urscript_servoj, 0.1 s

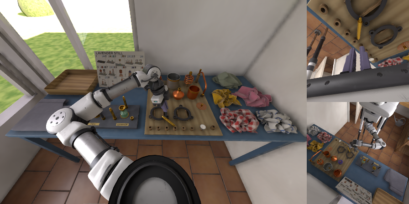R joints -63 87 77 123 -111 -88 51, 614 -57 160, -12 -35 -93, 93 -37 2, 11. Torso joints 578. Base. Camera 249 2 608, 68 2 -74, 3 -100 0
servoj([-1.1013, 1.5231, 1.3476, 2.1407, -1.9331, -1.5347, 0.8826])
rq_move(230)
set_torso([0.578])
set_base([0.000, 0.000, 0.0000])

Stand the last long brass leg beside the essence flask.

servoj([-1.0991, 1.4478, 1.3315, 2.0873, -1.9803, -1.5556, 1.0434])
rq_move(183)
